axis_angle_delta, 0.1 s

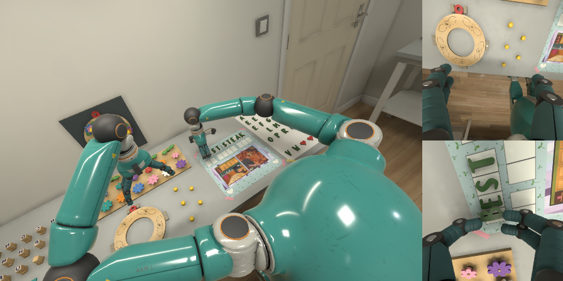R 571 68 17, -1 -1 -100, -98 22 1, 28, tips 0 -24 129, 12 22 130, -12 19 130. L 385 339 235, 0 -1 -100, 0 -100 1, 126, tips 0 75 145, 12 -74 147, -12 -74 147. Base. Camera -43 298 717, 66 -30 -69, -55 -82 -17

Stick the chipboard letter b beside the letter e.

right position: -0.3 1.4 -0.3; rotation: 0.80 -0.60 -0.01 0.3; gripper: 2.5; thumb: 0.0 0.1 0.0; index: 0.0 -0.2 -0.1; middle: 0.0 0.0 0.0
left position: 0.0 0.0 0.0
base: 0.0 0.0 0.0
